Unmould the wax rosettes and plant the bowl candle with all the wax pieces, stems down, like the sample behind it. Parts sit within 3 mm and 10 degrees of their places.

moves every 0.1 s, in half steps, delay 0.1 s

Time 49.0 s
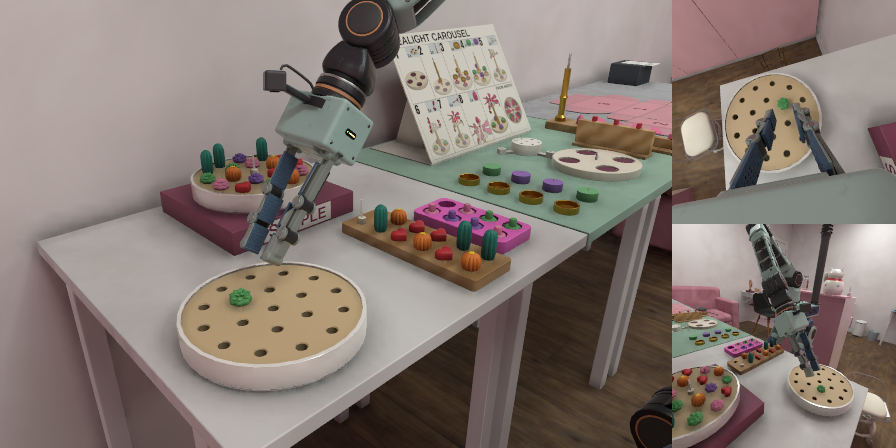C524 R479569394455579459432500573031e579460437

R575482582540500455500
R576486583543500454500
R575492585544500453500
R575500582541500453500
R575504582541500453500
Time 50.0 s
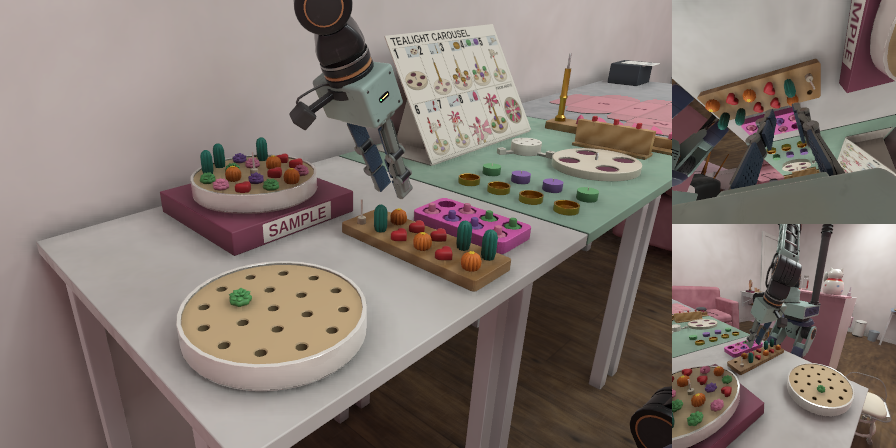C524 R522565441537587533432501574031e567452405

R564526573537500460500
R554528559530500467500
R542530545522498474500
R525524527516498484500
R514520512
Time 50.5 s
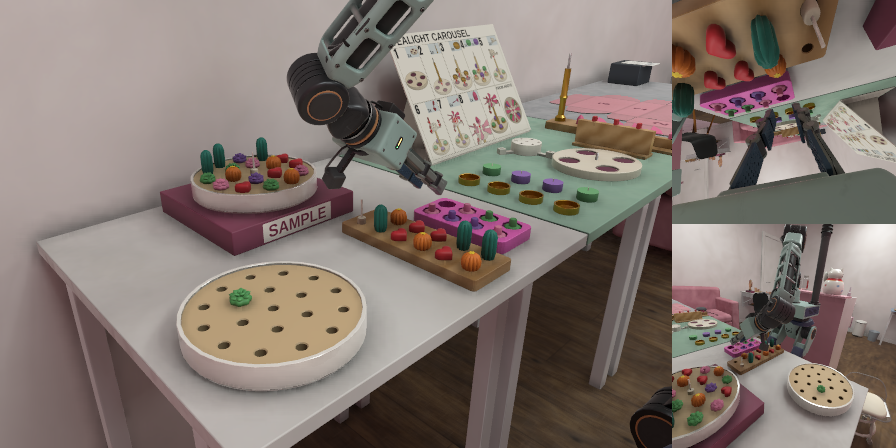C524 R536572457559560554432501574031e556468401

R505512506
R502504501500500500500
hold
hold
hold
hold
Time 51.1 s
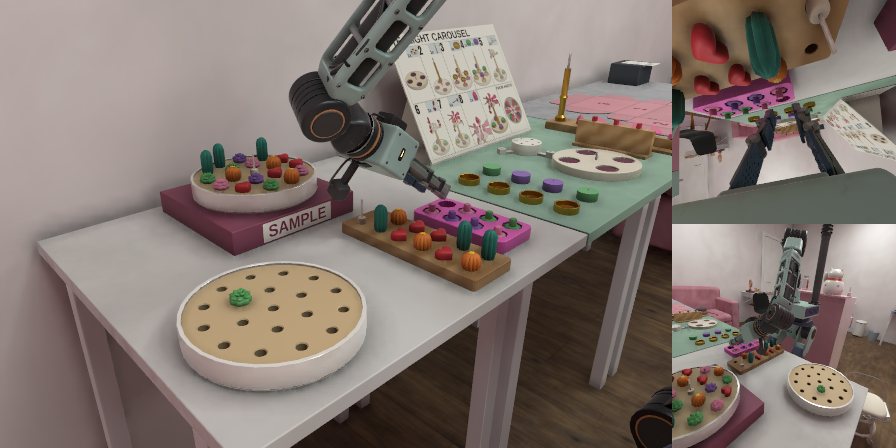C524 R537574458560558555432500574031e554472401

R500512500500500500490
R501522498
R501526498
R500524500
R500518500
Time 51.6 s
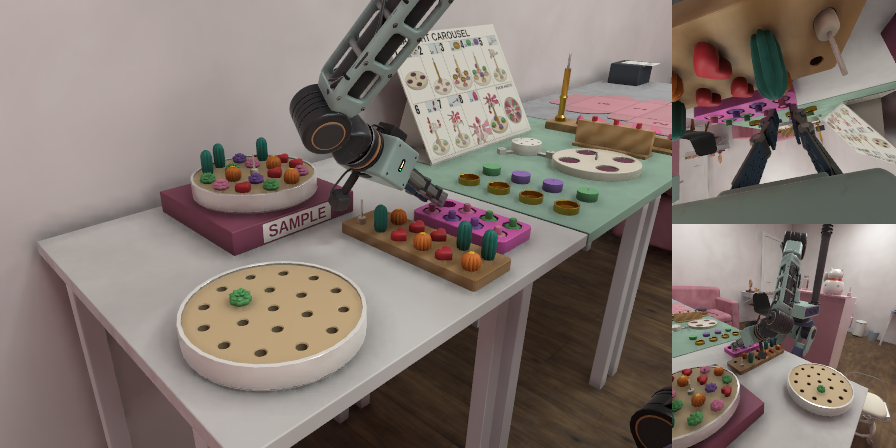C524 R537578458560558555432500574021e553475401

R500510500
R500504500
hold
hold
R500500500500500500487
hold
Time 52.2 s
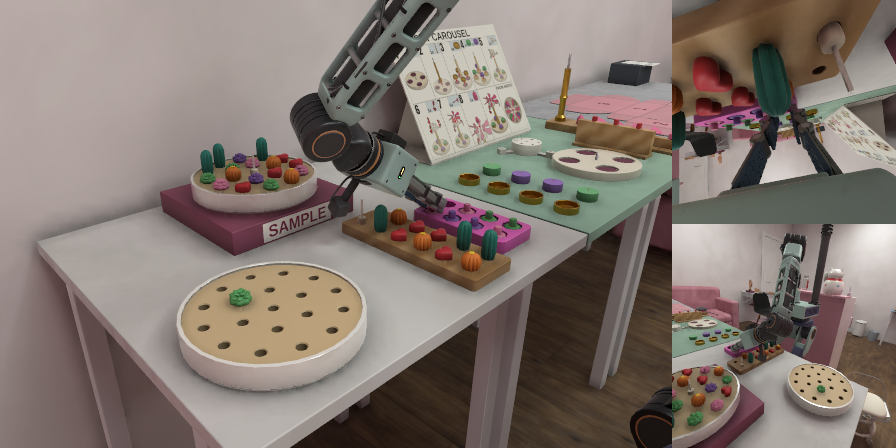C524 R537581458560558555432500574021e553477401

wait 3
R500500500500500500497
R500500500500500500497
R500500500500500500497
R500500500500500500497
R500498500500500500497
R500484500500500500497
R499466497499500502497
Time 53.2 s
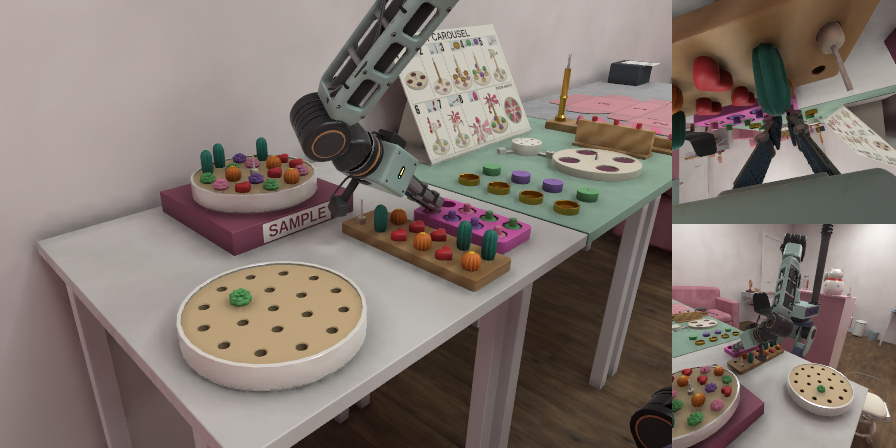C524 R537580458560558555432500574011e553477401

R497458483490500510497
R492458466480500523497
R488464453471500531497
R488478443465500537497
R487488441463500540497
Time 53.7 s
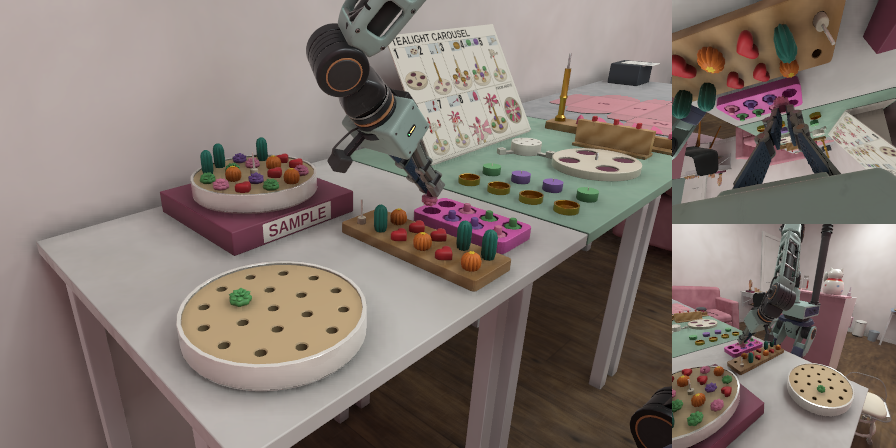C524 R535570449547576544432500573011e562459403

R487492441462500542504
R487498441460502541500
R489504442460502541500
R489508442461500539500
R487510441460500541500
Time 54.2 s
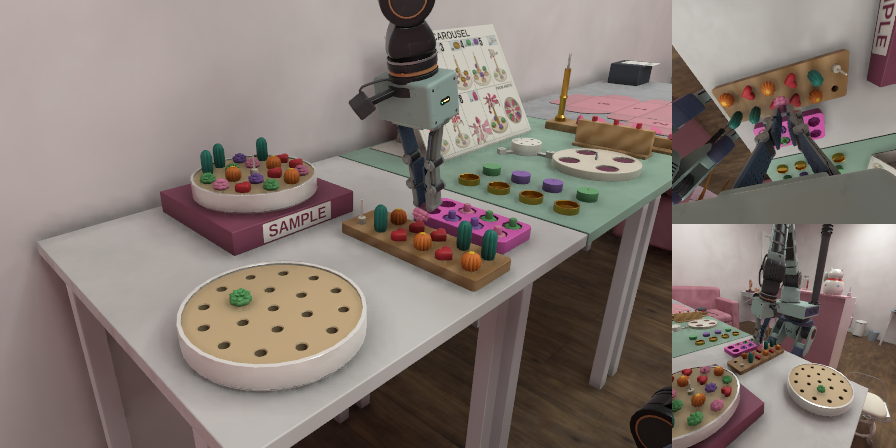C524 R532570433513598512432500573011e581439410

R489514442460500541500
R489520442462500542500
R488526443462500542500
R488534443460500541500
R489540452465500537500
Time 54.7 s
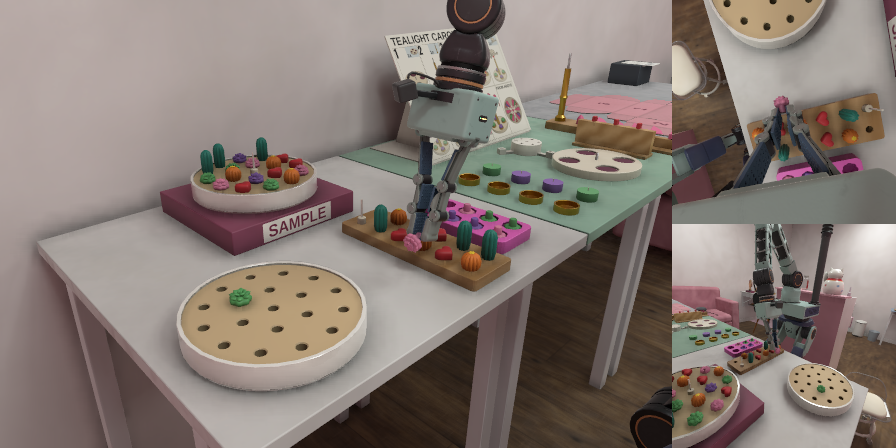C524 R530575416476594478432500573011e598438429

R489544459470502533500
R492542473480502523500
R496536488490500510500
R499524494
R498512499
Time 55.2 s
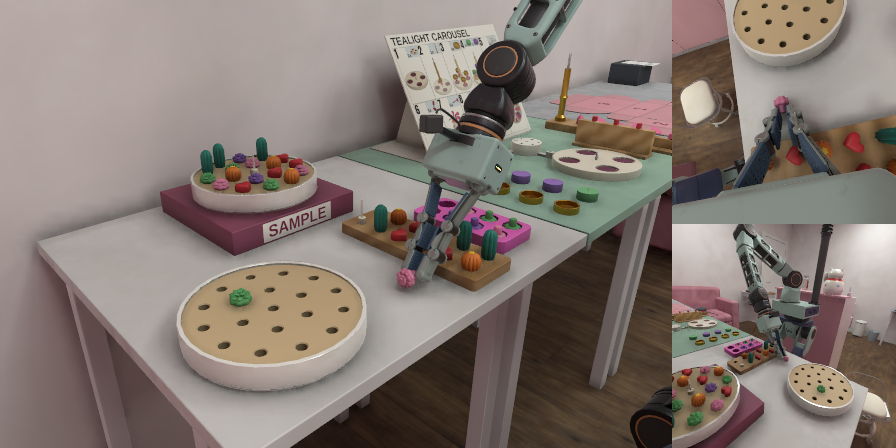C524 R528586408458582461432500573011e608459455

R500504500500500500500
R500502500
hold
hold
R500502500500500500526
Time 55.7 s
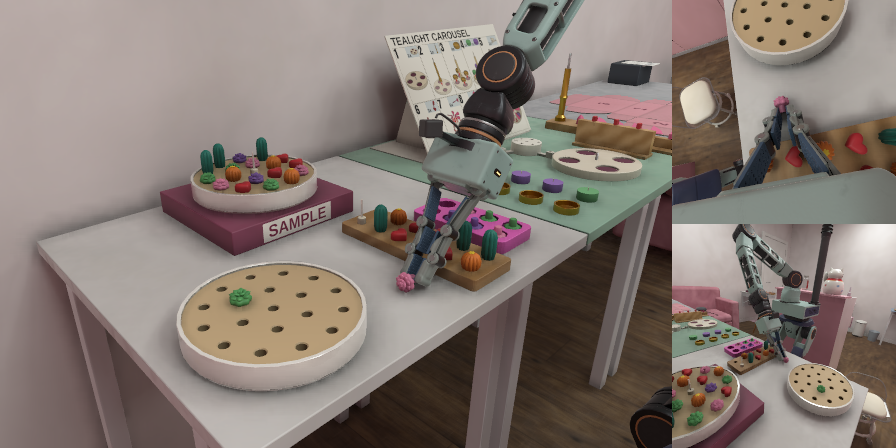C524 R528586409458582461432500573011e608460456

hold
hold
hold
hold
hold
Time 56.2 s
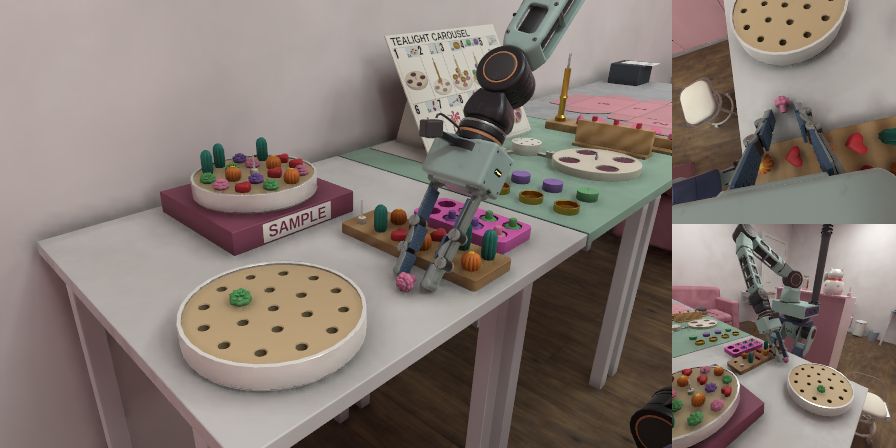C524 R528586409458582461432500573036e608461456

R500492500
R500474500
R499462497507500490500
R497462493519500476500
R490470486529498469500
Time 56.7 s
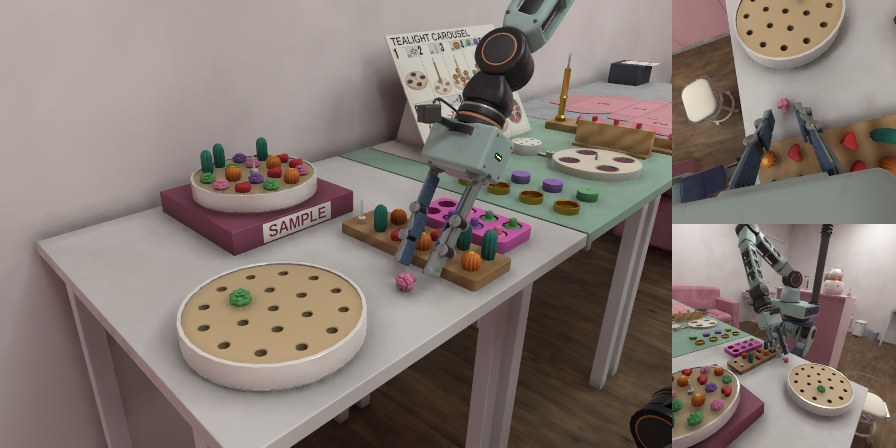C524 R528581409462585464432501574037e608454452

R487476487534498465500e410422347
R488482489533500462500e422454365
R488488492536502461500e425480376
R490492490539500461500
R488496489542500456500
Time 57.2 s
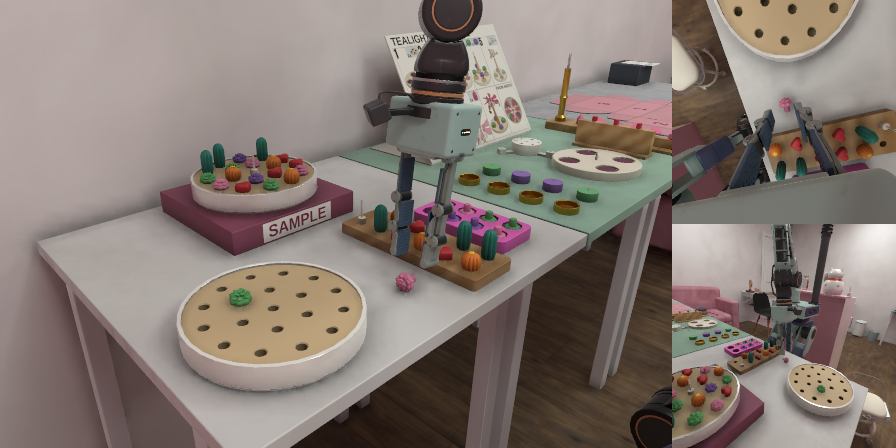C524 R525575406493599493432501573037e587437416

R486498488543500454500
R486502488543500454500
R488506489543500454500
R490508490539500457500
R492512490535498463500
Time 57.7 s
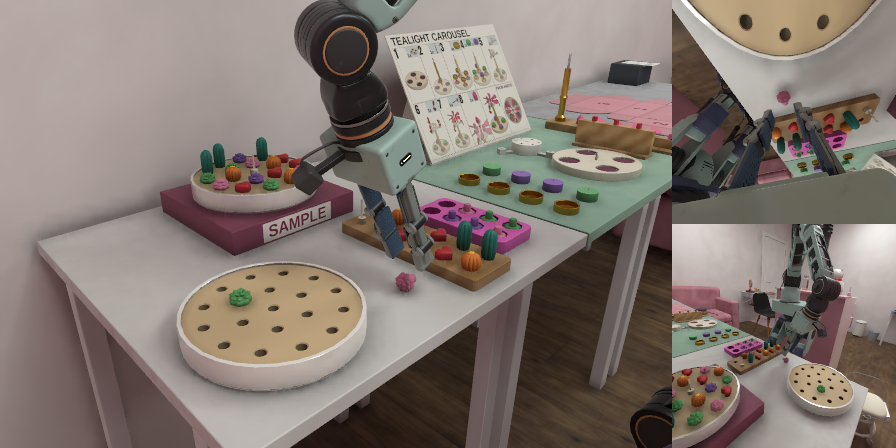C524 R522575403530591527432501574037e564451391

R496512492527498470500
R496514495523500477500
R497514498515500486500
R498510499507498493500
R500506500
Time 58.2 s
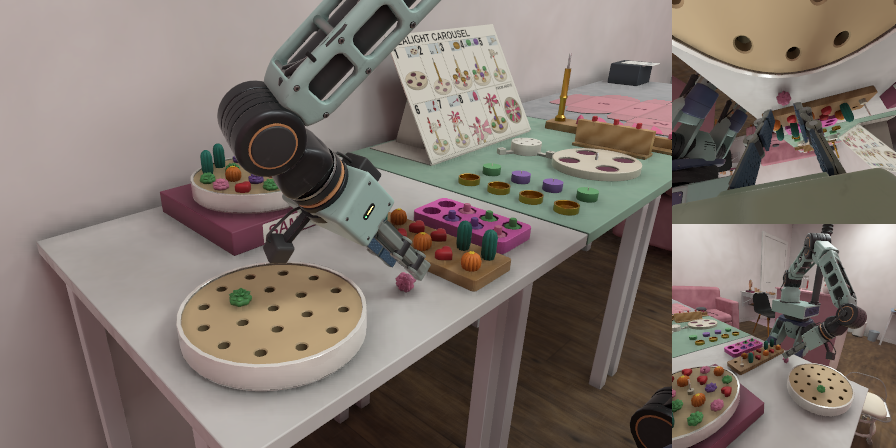C524 R520578401551572547432500574037e552473379

hold
R500500500500500500500
hold
hold
R498512503500502500500
R497522505
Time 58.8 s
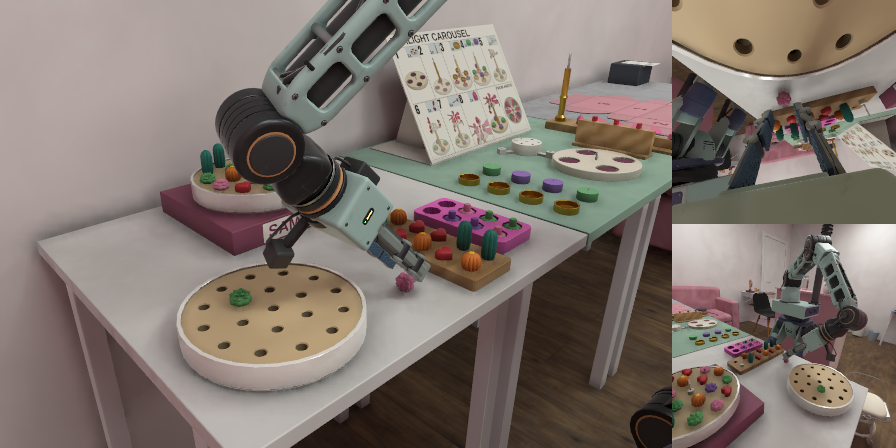C524 R520579401552571548432500573037e551475378

R497528505
R498526503
R499520502
R500514500
R500508500
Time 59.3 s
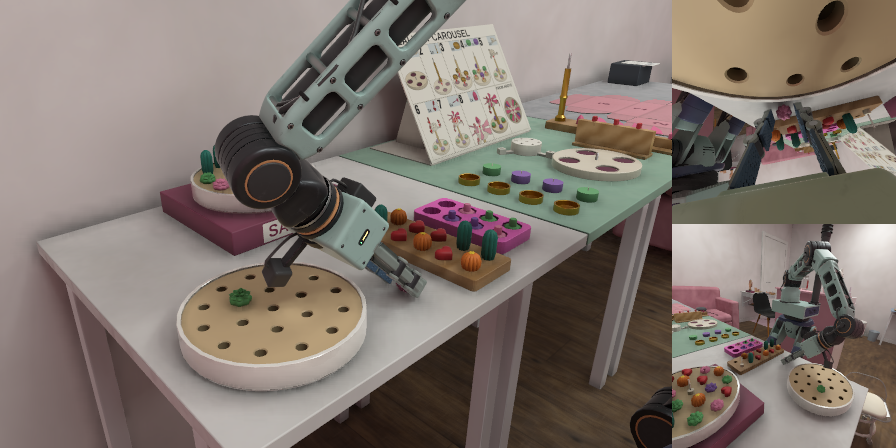C524 R519585402552571548433500574037e550480378

R500506500
hold
hold
R500502500500500500483
hold
hold
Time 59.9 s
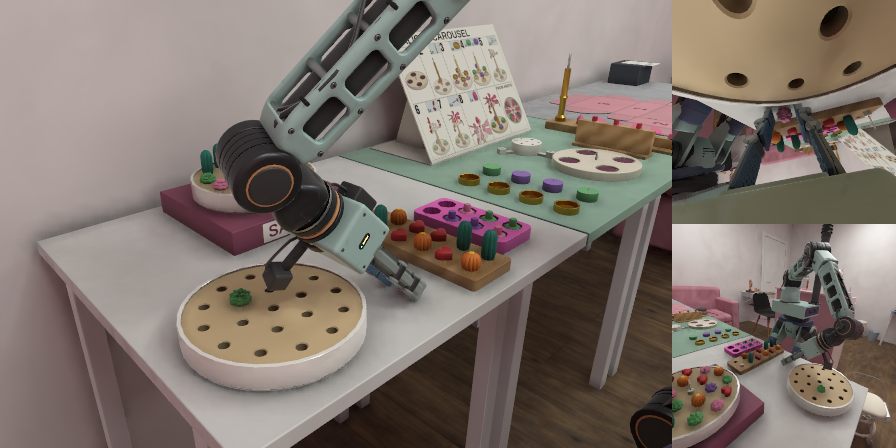C524 R519586402552571548433500574034e550481378

hold
hold
R501502498498500499494
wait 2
R495484497495500504500
R490468490492500509500
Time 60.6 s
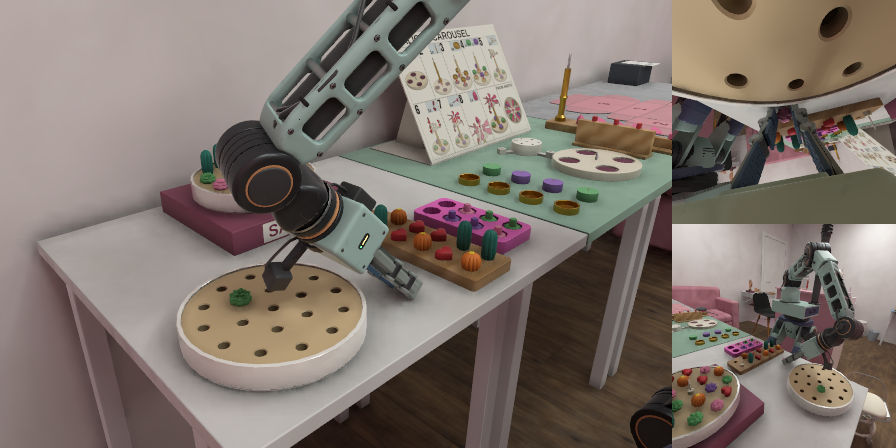C524 R519586402552571547433500574025e549481378

R474458482485500519500
R461460471475500526500
R450462463466500535500
R443466459463502540500
R440472457462502542500
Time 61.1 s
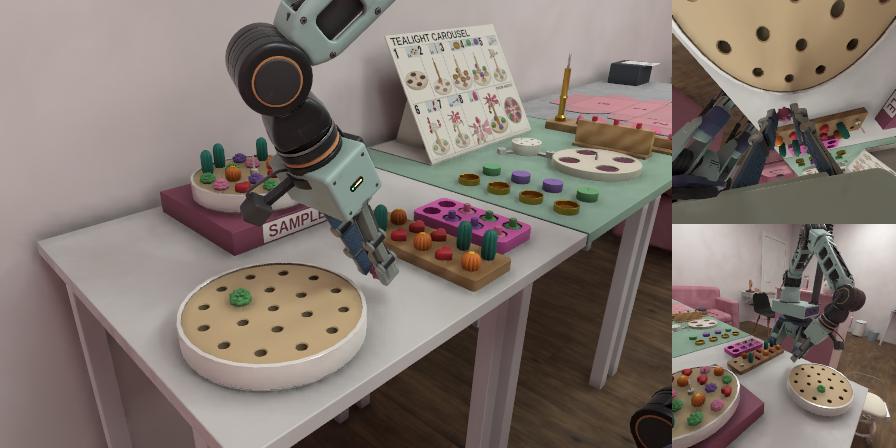C524 R509576394533590530432500574025e556464384

R440478457461500543500
R442484458461500543500
R442486458461500543500
R440490457461500543500
R442494458461500543500
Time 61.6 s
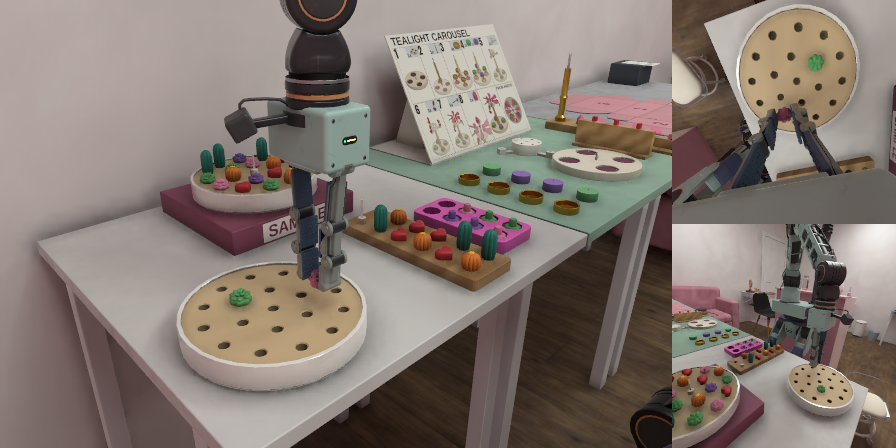C524 R493570382494600494432500574025e567450397

R442498458459500542500
R442502458459498542500
R444504462463500540500
R452506467469500535500
R462510474474500528500
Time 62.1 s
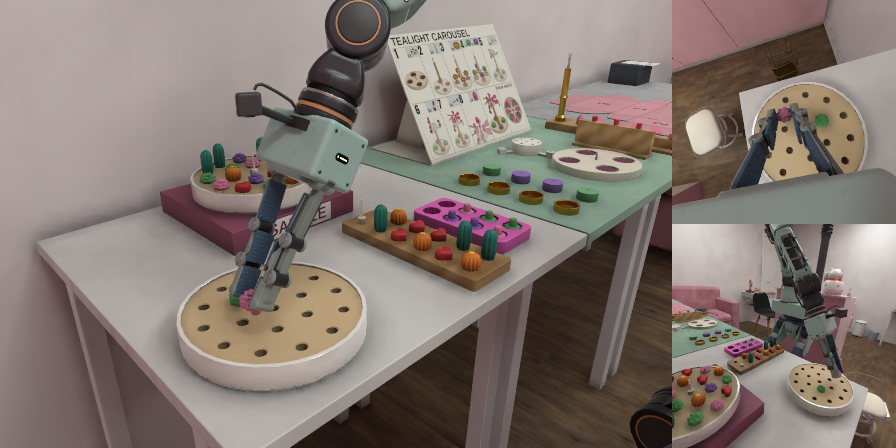C524 R478570371459583462432500573025e570455419

R472514481481500521500
R483514489487500513500
R492512494493500507500
R497508498
hold
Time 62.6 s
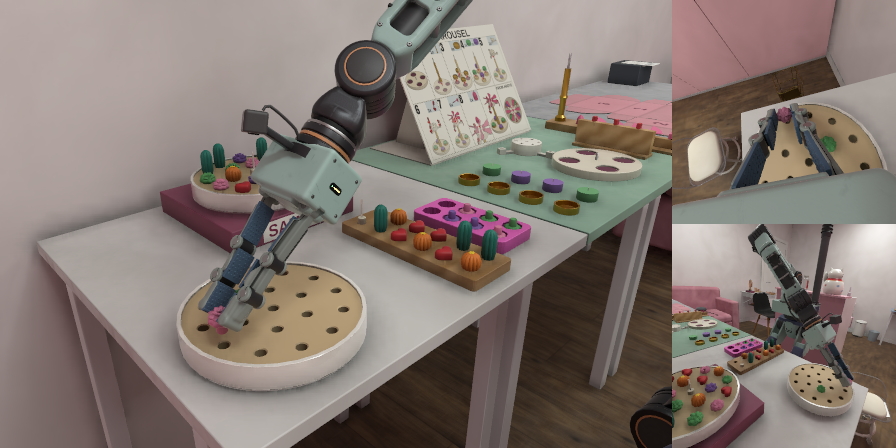C524 R473573367448571452432500573025e570470434

hold
hold
hold
R500510500
R500520500
R500522500
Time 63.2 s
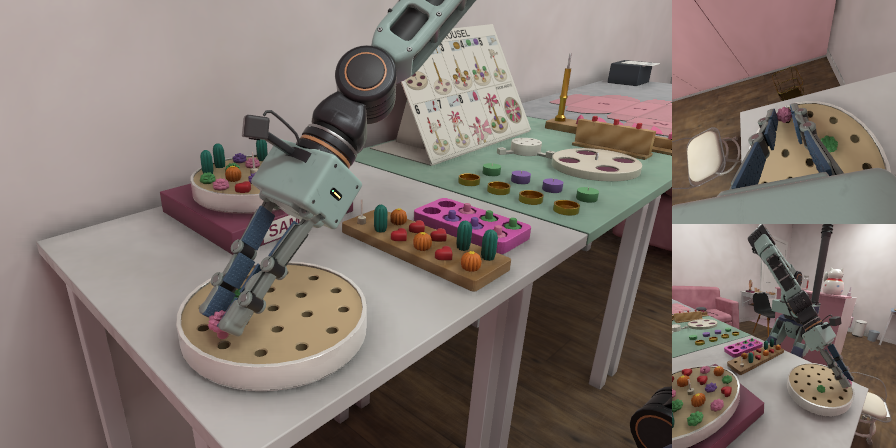C524 R473574367448571452432500573025e570472434

R502516501
R502512501
R500508500
R500508500
R500506500
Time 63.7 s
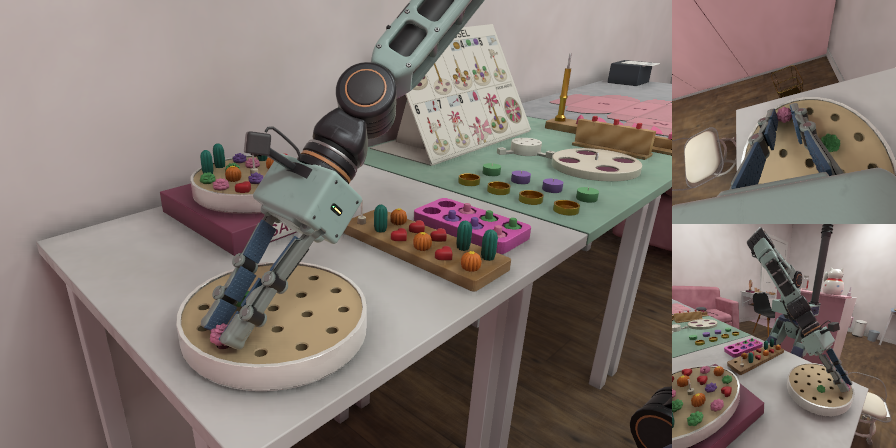C524 R473579367448570452432500573025e569475435

hold
hold
R501502498500500500510
R501502498500500500507
R500502500
hold
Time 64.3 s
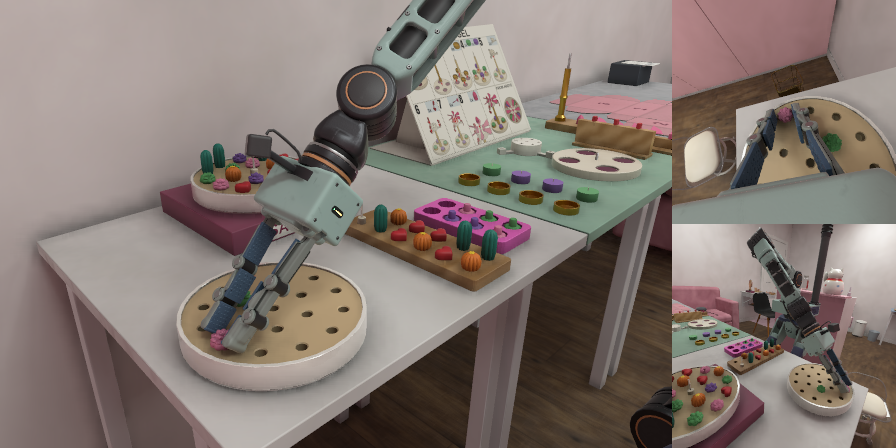C524 R473579367448570452432500573032e569475435

R499492502
R500476500
R510458507503504495500
R531448519509510487500
R554452534519518476500
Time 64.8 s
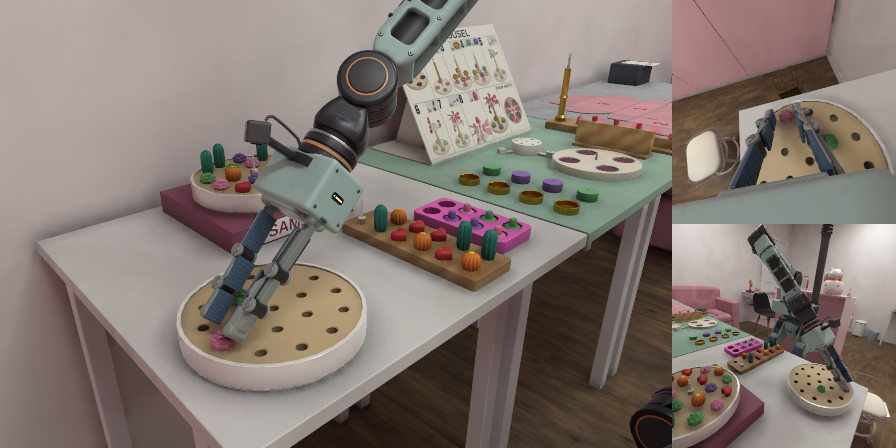C524 R474574368449572453433500574032e570470433

R571462548525524466500
R579470554527528460500
R582478561526532458500
R579484561522532457500
R578488563520530456500
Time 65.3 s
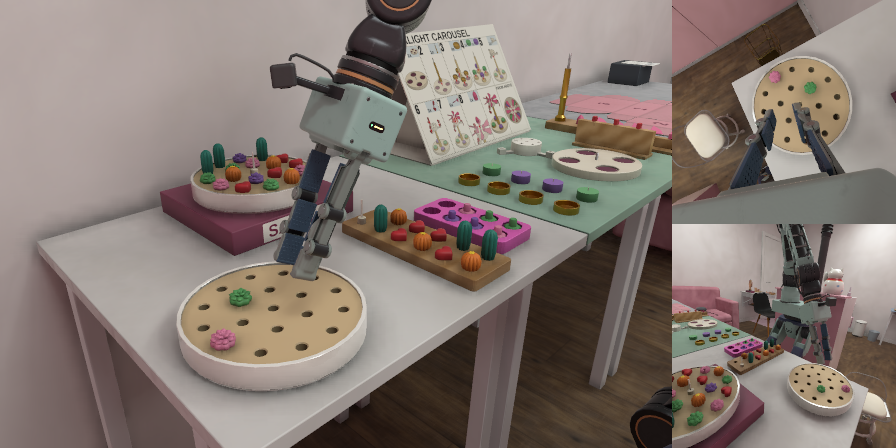C524 R492564381465592480452501588032e579439406

R579494566520530453500
R580498564517530451500
R577500564513530453500
R578502567511530452500
R579506568508530450500
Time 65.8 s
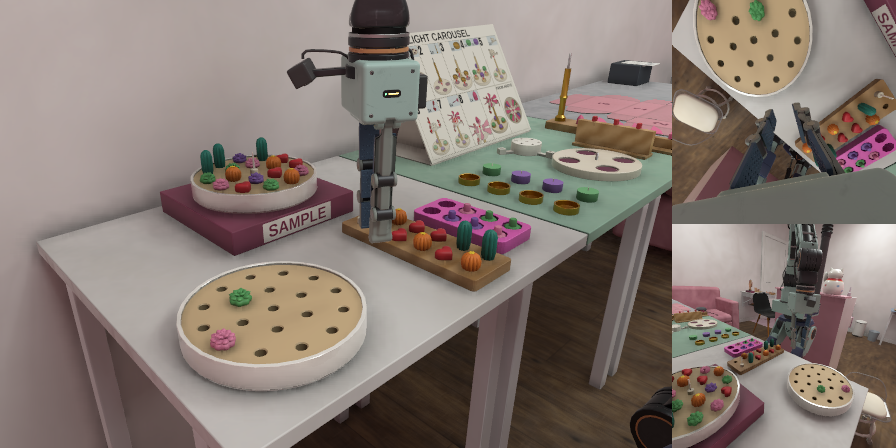C524 R514562399503600500479501598032e579436395

R579508568505530450500
R581512570500530450500
R579514568498530450500
R581518572495530451500
R580520571493530454500
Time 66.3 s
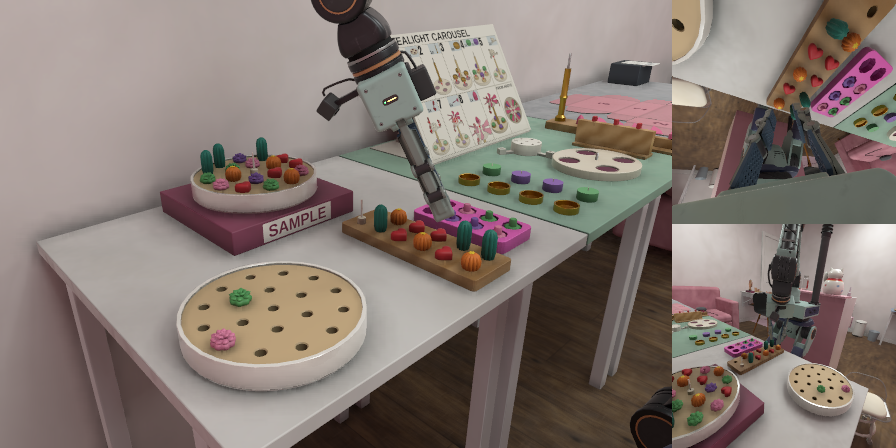C524 R535564417548588495509501600032e569449403

R576524569492528456500
R566526559490524462500
R557528548491520467500
R543528536493514478500
R526524522495508487500
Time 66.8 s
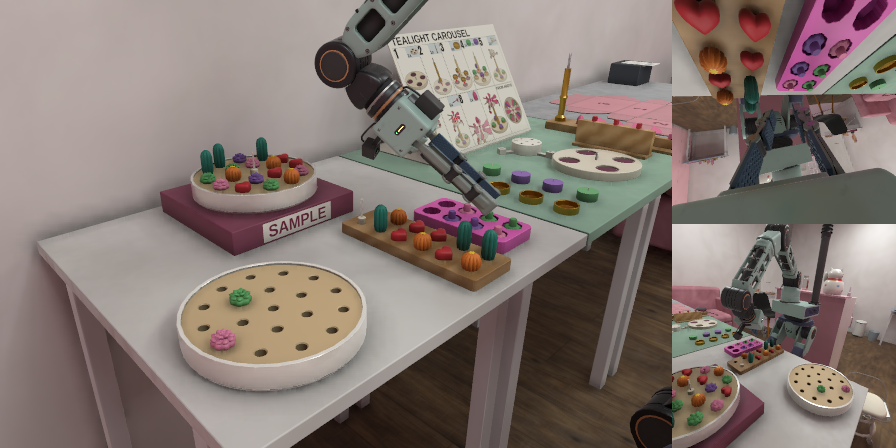C524 R554570435573563473534501594032e561470419

R512516511497504493500
R505510503
hold
hold
hold
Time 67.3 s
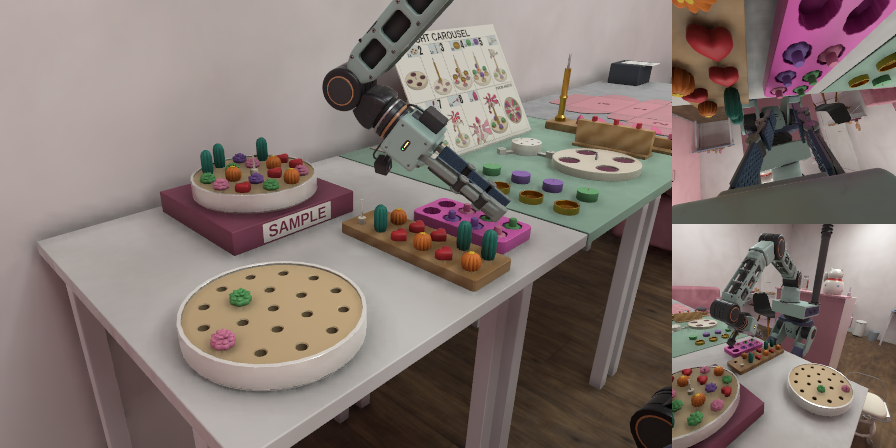C524 R558574438576557469538501593032e561477423

hold
hold
R498512499501500498489
R498522499
R500526500
R503524499
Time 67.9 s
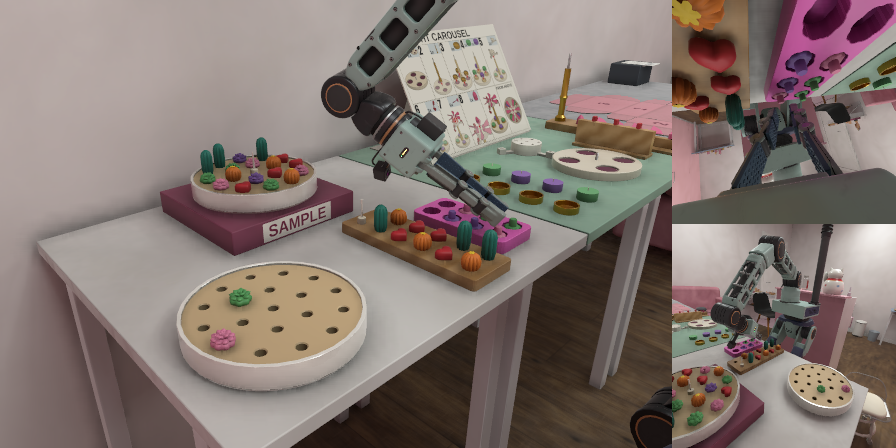C524 R558577438576557469538500593022e560479423

R500518500
R498512499
hold
hold
hold
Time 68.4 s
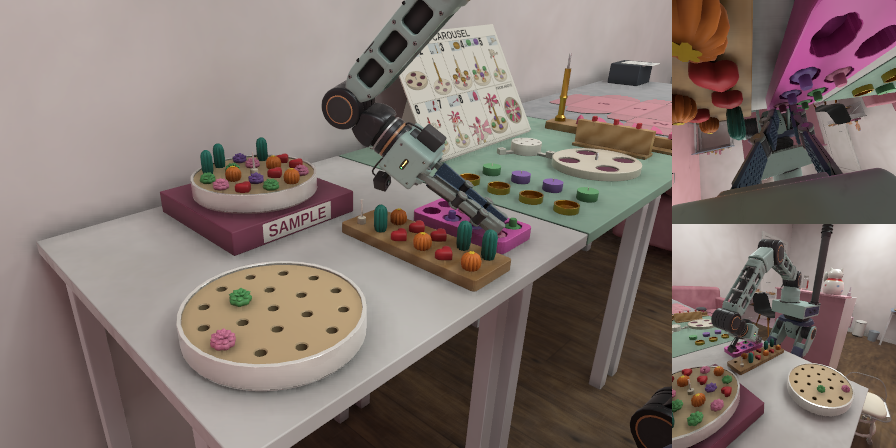C524 R558581438576557469538500593021e559482424

R500500500500502500487
hold
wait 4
R500500500500500500497
hold
hold
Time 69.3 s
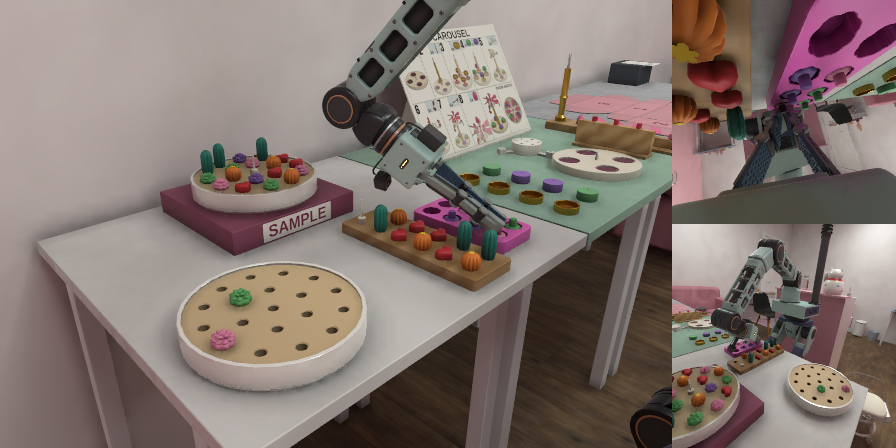C524 R558581438576557469538500592011e559482424

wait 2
R502480501
R500460500501498503500
R493440493503492509500
R482430483506484519500
R475440473510476531500
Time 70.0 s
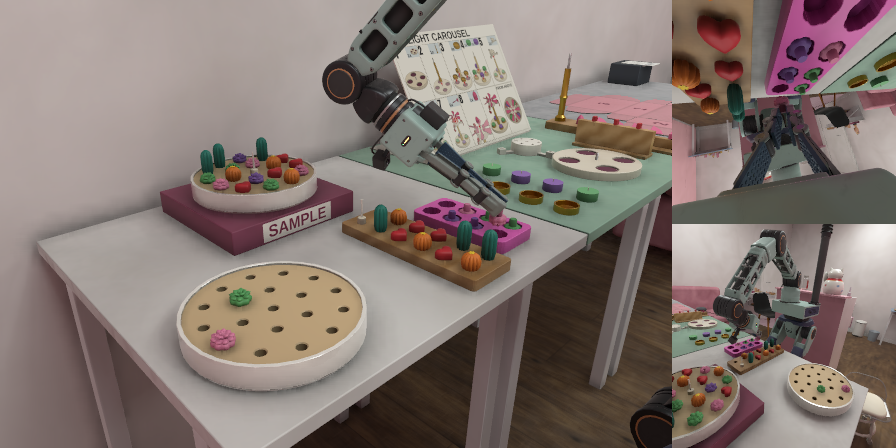C524 R557571437574561473534500594011e561474422

R470460465512470542500
R467480463510466546500
R464490464508464549500
R466500465503464548500
R469506467501466549500
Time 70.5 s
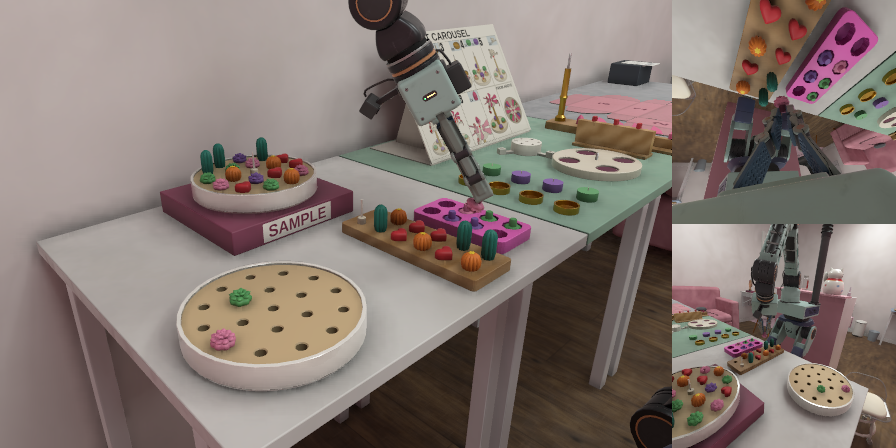C524 R549563428550586496507500600011e574444407

R469512467496466548500
R469514467493466549500
R467520470489466548500
R467524470486466549500
R468530473482466548500
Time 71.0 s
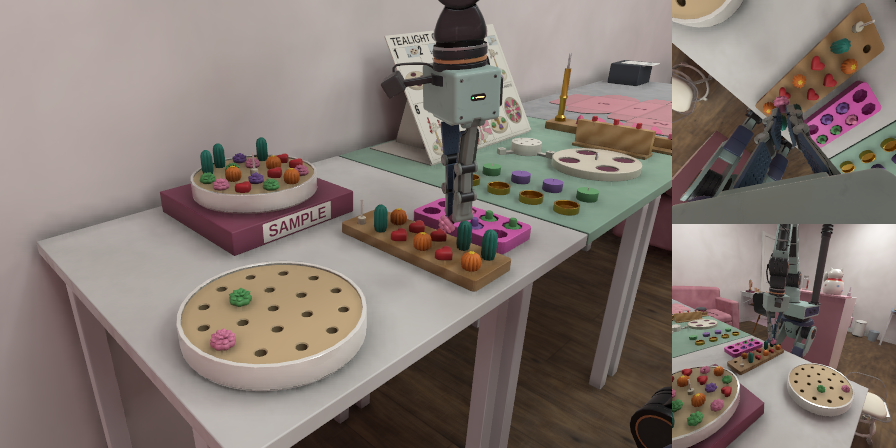C524 R541567419507600502474500597011e590430403

R468532476480466544500
R467536478477466545500e537540624
R467538478476468542500e544568653
R467540480474472538500e551596667
R469538486475476534500
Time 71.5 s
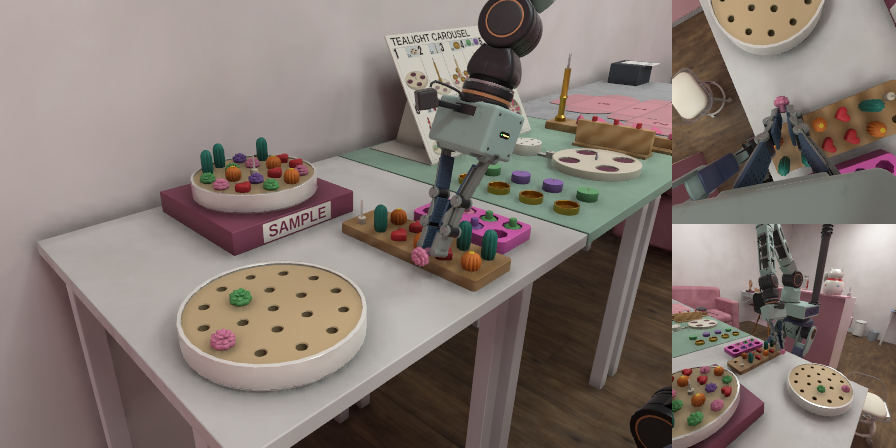C524 R532578411467592477442500581011e600437430

R475538490480482525500
R486536495488490514500
R494526498494496505500
R498512499
R500504500
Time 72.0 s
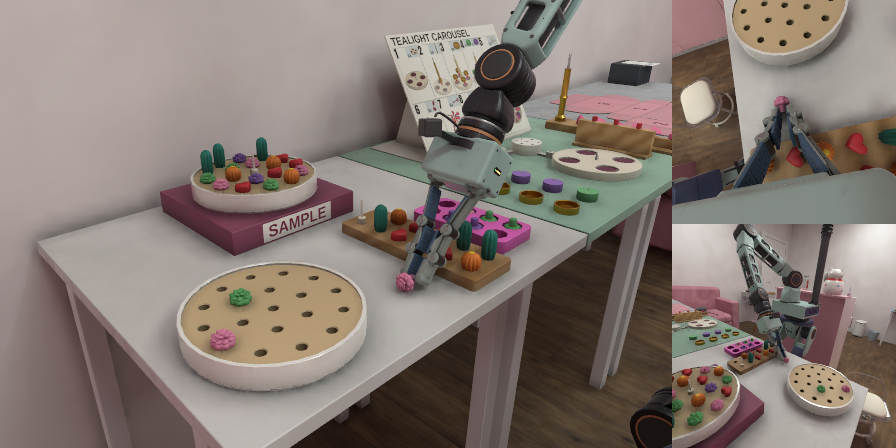C524 R528586408458582461432500574011e607459455

hold
R499504502500500500500
hold
R500502500500500500526
R498502499
hold
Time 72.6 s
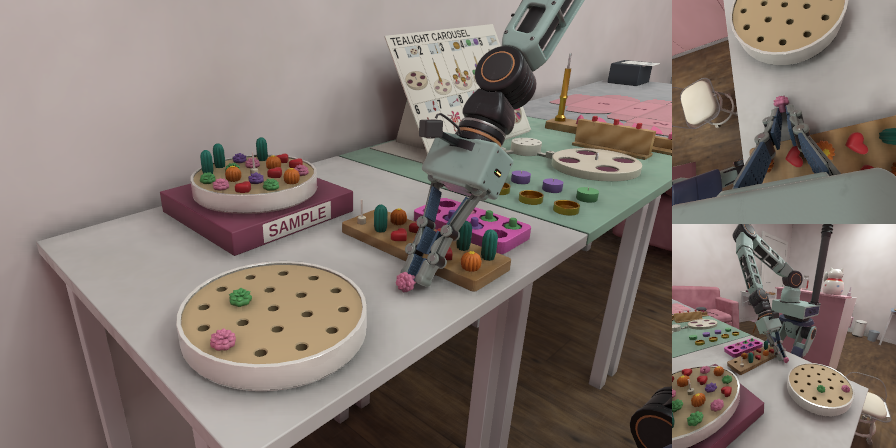C524 R528587408458582461432500574011e608460456

hold
hold
hold
R499500502
R500486500
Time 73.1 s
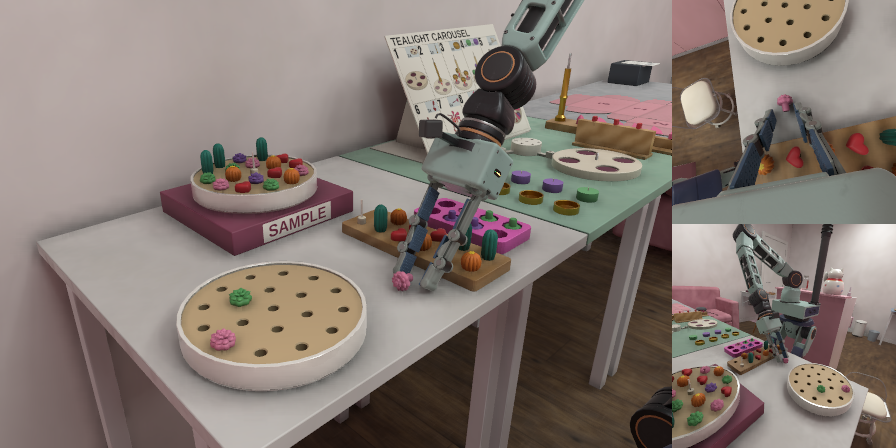C524 R528586408458582461432500573036e608460456

R500468500501500498500
R498464496512500486500
R495472489522498474500
R490480486530498467500
R490484490532500464500e412434346
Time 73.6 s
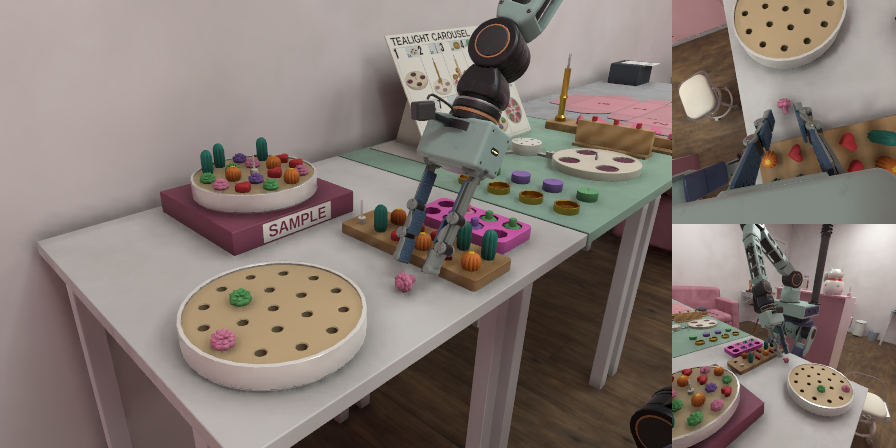C524 R527580408466588468432501573037e601447442

R488486489534500460500e423464361
R490490490538500458500e426490375
R486492488543500454500e421510378
R488496489543500454500e417534388
R488498489543500454500e415554394
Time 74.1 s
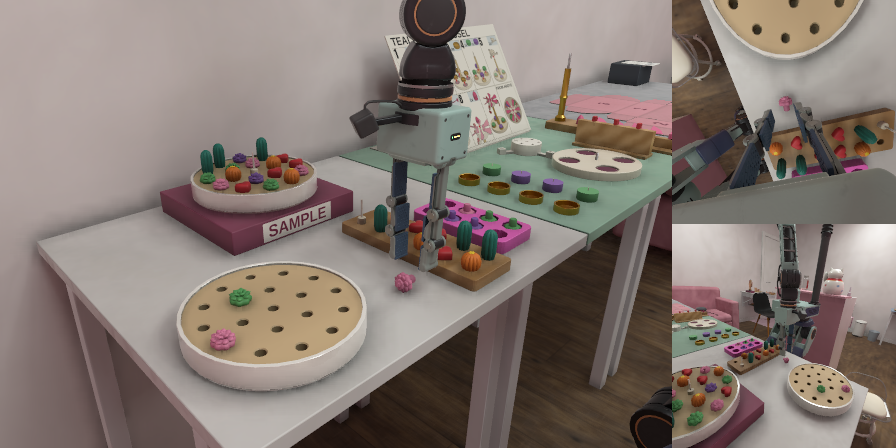C524 R524576405501600499432501573037e579439406

R489500488545500455500e416574407
R489504488543500454500
R491508492537500460500
R493512493532498466500
R496512495524498475500
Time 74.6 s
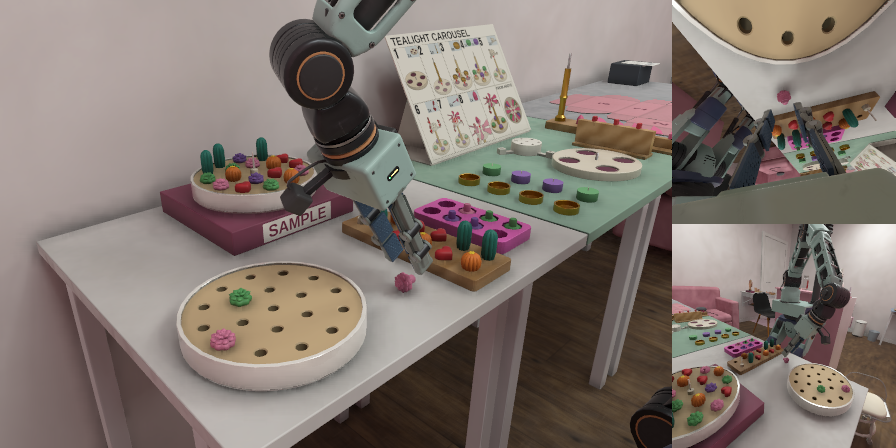C524 R521576402540584536433501574037e558460382

R496512495518500481500
R498510499511500488500
R500508500504500493500
R500504500
hold
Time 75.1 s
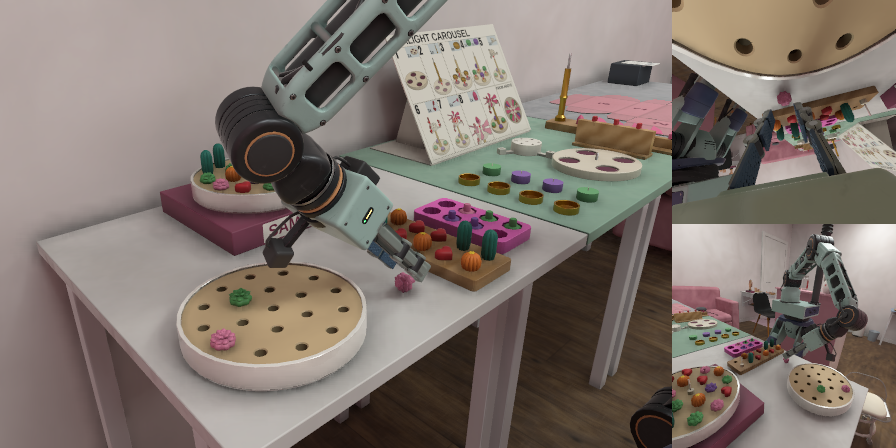C524 R520578401552571547432500574037e552475376

hold
hold
hold
R496512502500506500500
R492522504500512500500
R492526504500510500500
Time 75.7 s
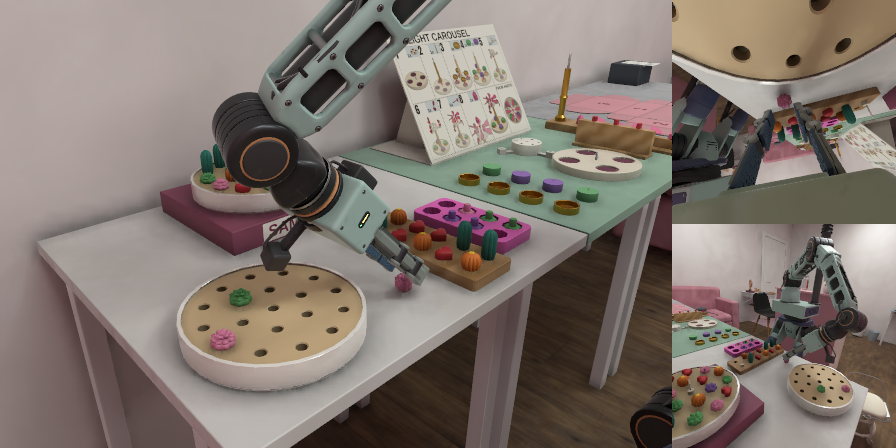C524 R519580401553571547434500575037e551477376

R496524502
R499520502502502501500
R502514501
R500508500
R500504500
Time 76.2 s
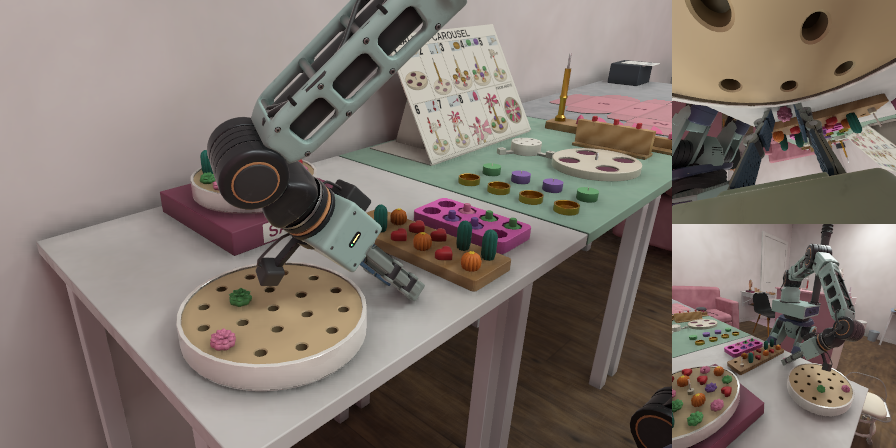C524 R519586401555570544438500578037e549483377

hold
hold
R500502500497500501483
hold
R500502500500500500500
hold
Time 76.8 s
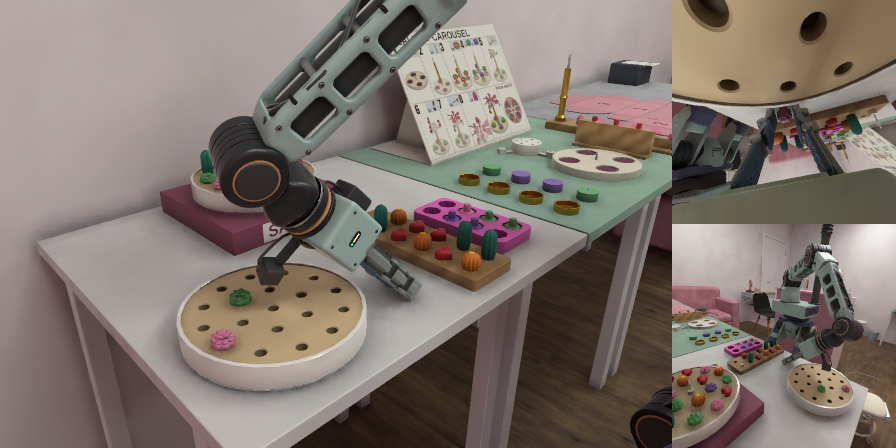C524 R518586402555571544438500578026e549483377

hold
hold
R500502500500500500493
R500502500500500500504
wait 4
R498488496495502504500
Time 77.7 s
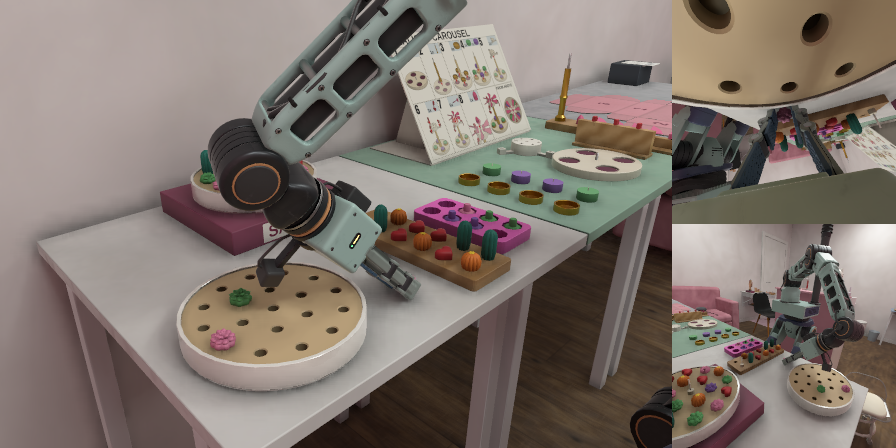C524 R518586402555570544438500578025e549483377

R495476494490502510500
R490468490484502523500
R487470484477504530500
R484470482471506539500
R482474480468508544500
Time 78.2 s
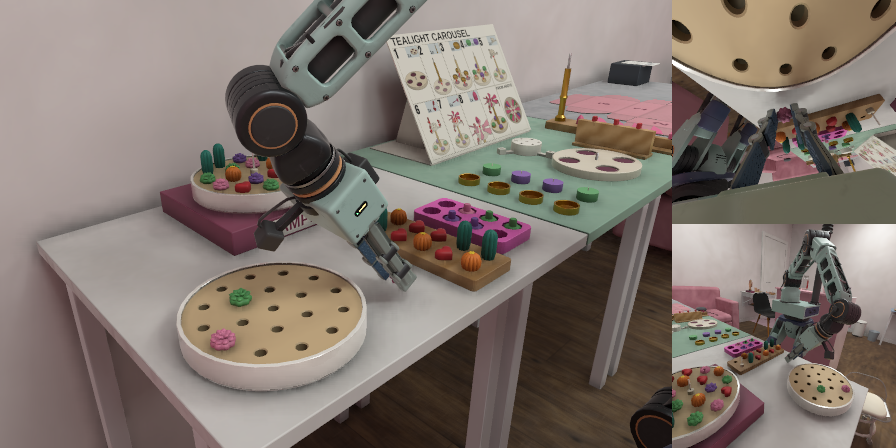C524 R517580399544583534439500579025e554468381

R481476478467508545500
R481480478467506545500
R481482478467506548500
R481486478469506546500
R482488476467506548500
